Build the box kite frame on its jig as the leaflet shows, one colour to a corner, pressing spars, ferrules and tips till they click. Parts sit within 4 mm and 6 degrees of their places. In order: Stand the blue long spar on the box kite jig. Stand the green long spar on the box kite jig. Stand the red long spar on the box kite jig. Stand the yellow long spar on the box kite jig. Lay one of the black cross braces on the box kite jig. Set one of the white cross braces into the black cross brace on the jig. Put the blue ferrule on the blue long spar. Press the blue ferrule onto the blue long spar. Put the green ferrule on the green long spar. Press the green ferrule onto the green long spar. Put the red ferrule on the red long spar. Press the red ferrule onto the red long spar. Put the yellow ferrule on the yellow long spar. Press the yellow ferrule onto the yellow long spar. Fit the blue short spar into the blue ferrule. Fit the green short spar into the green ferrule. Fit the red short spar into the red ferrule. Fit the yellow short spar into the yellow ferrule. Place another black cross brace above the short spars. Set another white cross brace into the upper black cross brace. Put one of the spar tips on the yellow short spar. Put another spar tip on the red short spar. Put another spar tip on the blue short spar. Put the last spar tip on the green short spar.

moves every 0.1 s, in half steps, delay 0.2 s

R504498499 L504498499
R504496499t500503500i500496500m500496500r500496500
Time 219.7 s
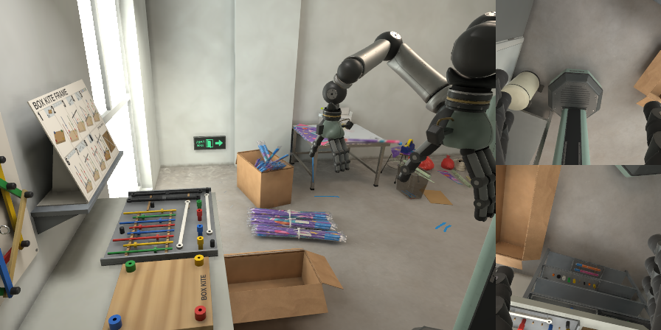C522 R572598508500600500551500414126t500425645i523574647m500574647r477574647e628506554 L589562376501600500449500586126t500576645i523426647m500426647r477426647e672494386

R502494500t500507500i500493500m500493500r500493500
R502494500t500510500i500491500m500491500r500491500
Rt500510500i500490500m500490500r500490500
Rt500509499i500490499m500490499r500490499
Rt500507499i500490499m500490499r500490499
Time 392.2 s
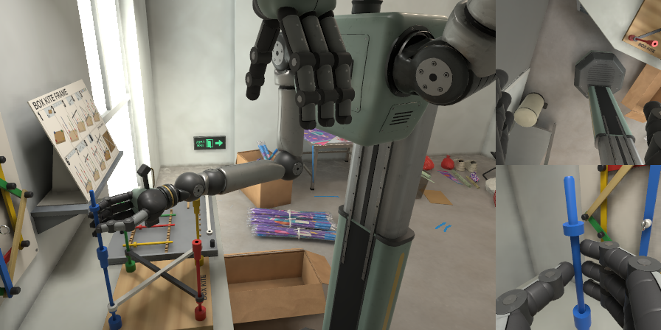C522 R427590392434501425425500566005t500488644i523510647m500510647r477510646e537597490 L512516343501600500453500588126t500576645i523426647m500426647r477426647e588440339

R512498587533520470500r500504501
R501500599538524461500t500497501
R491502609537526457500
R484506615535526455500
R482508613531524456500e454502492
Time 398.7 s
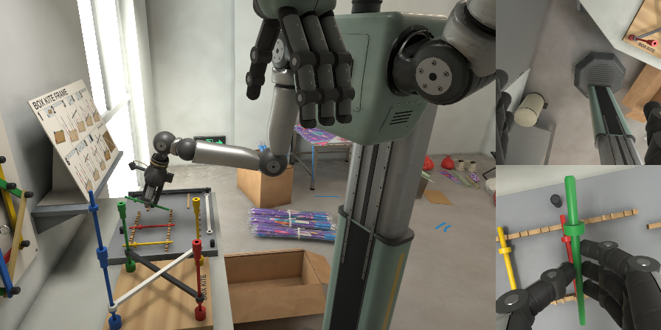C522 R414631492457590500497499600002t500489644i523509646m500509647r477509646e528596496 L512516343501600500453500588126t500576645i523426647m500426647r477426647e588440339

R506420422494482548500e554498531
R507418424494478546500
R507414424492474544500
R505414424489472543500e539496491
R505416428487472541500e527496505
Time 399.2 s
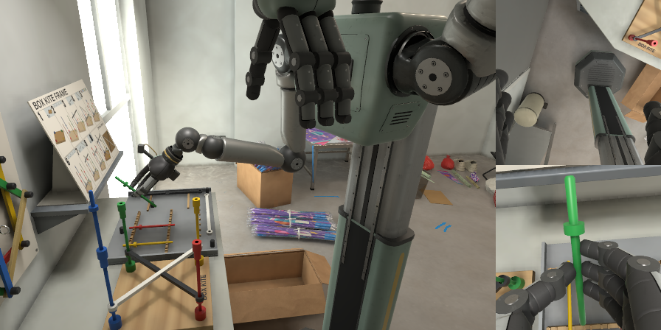C522 R415606468422561482478500597002t500489644i523509646m500509647r477509646e543596503 L512516343501600500453500588126t500576645i523426647m500426647r477426647e588440339

R506416430485470541500e513496516
R504414432483466542500
R504418432481462540500
R503426437476458539500
R501440447475456533500
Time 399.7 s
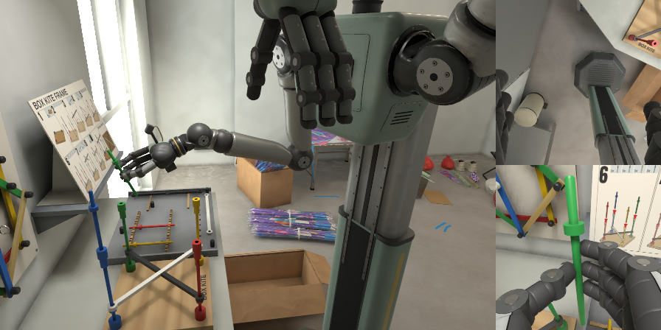C522 R417582447417524450449500586002t500489644i523509646m500509647r477509646e546595508 L512516343501600500453500588126t500576645i523426647m500426647r477426647e588440339

R501458461478460526500
R500482480485468517500
R501498492490478510500
R502508500493486505500
R502510502
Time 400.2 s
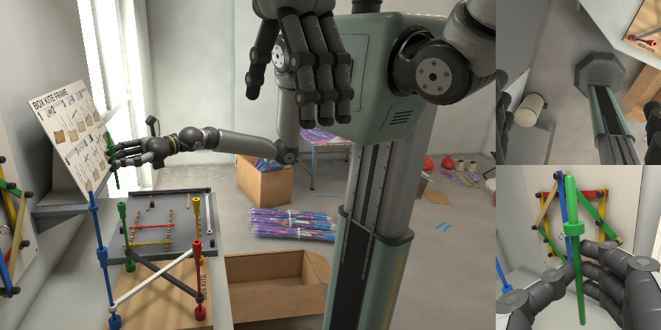C522 R417575439432501426426500568002t500489644i523509646m500509647r477509646e535594518 L511516343501600500453500588126t500576645i523426647m500426647r477426647e588440339

R500506502
hold
R500500502
R502500502
hold
hold
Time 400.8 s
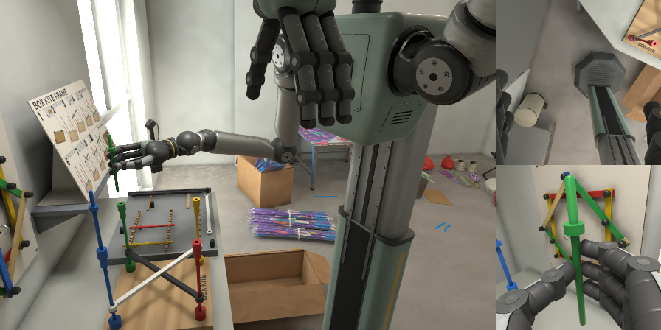C522 R417576439434500425425500566002t500489644i523509646m500509647r477509646e535594518 L512516343501600500453500588126t500576645i523426647m500426647r477426647e588440339

hold
R509522503
R515542505502500502500
R511536502
R502520498
R497512496
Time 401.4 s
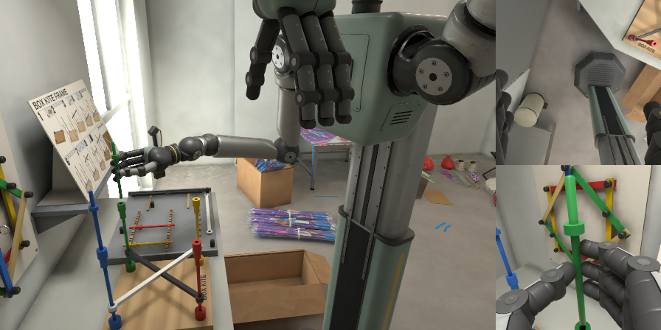C522 R419583439434500425425499566002t500489644i523509646m500509647r477509646e538594518 L512516343501600500453500588126t500576645i523426647m500426647r477426647e588440339

R497508496
R500506498
R502504502
hold
hold
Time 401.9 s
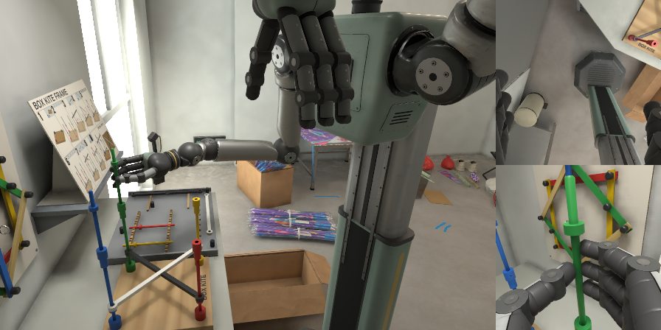C522 R418585438434500425425499566002t500489644i523509646m500509647r477509646e537594518 L512516343501600500453500588126t500576645i523426647m500426647r477426647e588440339

hold
Rt500518491m500488494
R502502502t500521489i500487494m500486493r500487494
R502512502t500523487i500486494m500484493r500486494
R502522502t500524487
R502522502
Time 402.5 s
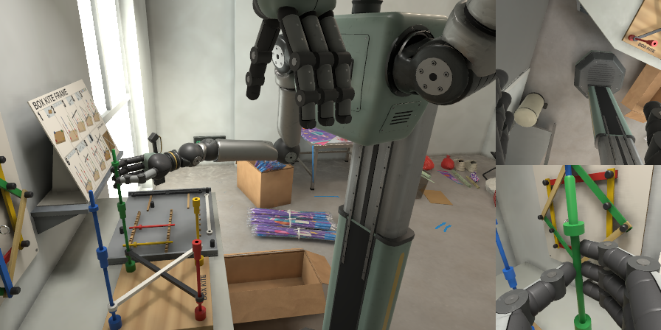C522 R418587439434500425425499566001t500489644i523509646m500509646r477509646e538594518 L512516343501600500453500588126t500576645i523426647m500426647r477426647e588440339

R502520502
R502518502
R502522502
R502516502
R500506502
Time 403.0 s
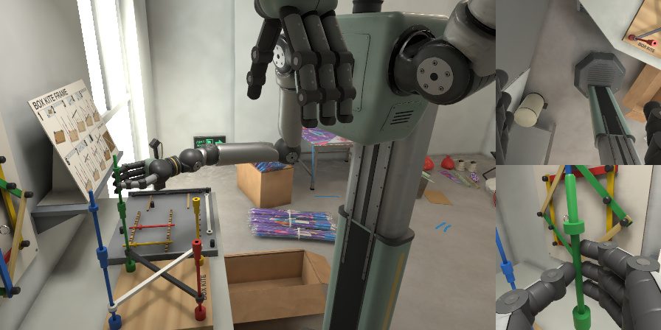C522 R418590439434498425425499566001t500490644i523509646m500509647r477509646e538594517 L512516343501600500453500588126t500576645i523426647m500426647r477426647e588440339

R500500502
R502496502
R504494501
hold
R502496502
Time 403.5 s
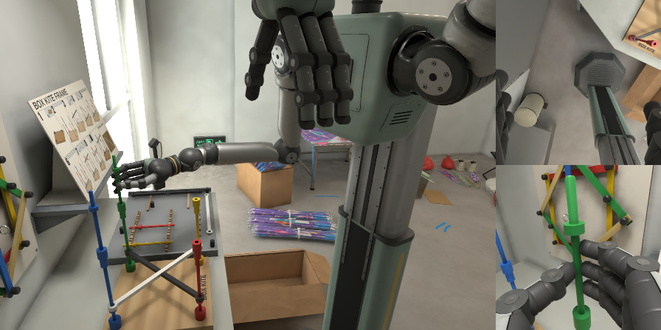C522 R418590439434500425425499566001t500490644i523509646m500509647r477509646e538594517 L511516343501600500453500588126t500576645i523426647m500426647r477426647e588440339

hold
R502496502t500518490i500489495m500488494r500489495
Rt500506497i500496498m500496498r500496498
R505496503t500499500i500501500m500501500r500501500
R505496505
R508496509i500501500m500501500r500501500
R520498521t500500499i500501500r500501500
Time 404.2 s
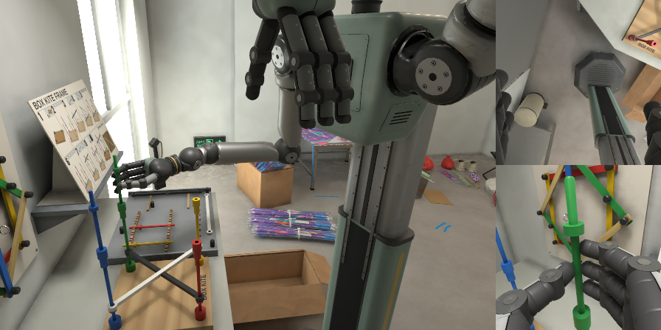C522 R418589439434500425425499566005t500487644i523511647m500510647r477510647e538594518 L512516343501600500453500588126t500576645i523426647m500426647r477426647e588440339

R531502535502502498500t500498500i500503500m500503500r500503500
R538510552512516486500t500497500m500504500
R536520565524532473500t500497501i500503500r500503500
R526534568529538466500
R510550567528536464500
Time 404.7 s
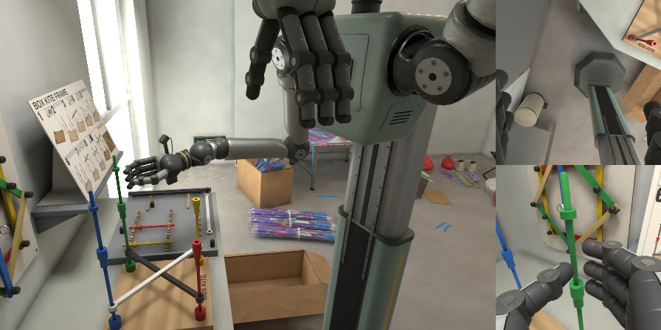C522 R425592451426514435434500575010t500485644i523514647m500514647r477513647e551591521 L512516344501600500453500588126t500576645i523426647m500426647r477426647e588440339

R496564568526536461500
R488574567525536457500t500499500
R483578566522532455500
R481580564520530452500
R481580564519526448500
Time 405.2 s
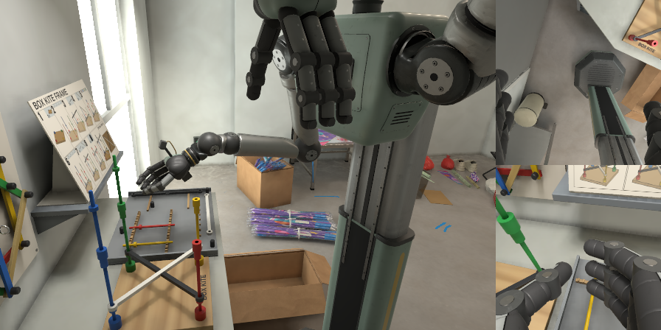C522 R424611469423556468462500593012t500484645i523515647m500515647r477514647e553592516 L512516343501600500453500588126t500576645i523426647m500426647r477426647e588440339

R480578558517522446500
R480578556515518447500
R481578552512516443500
R483576544512512441500
R484570537512508441500
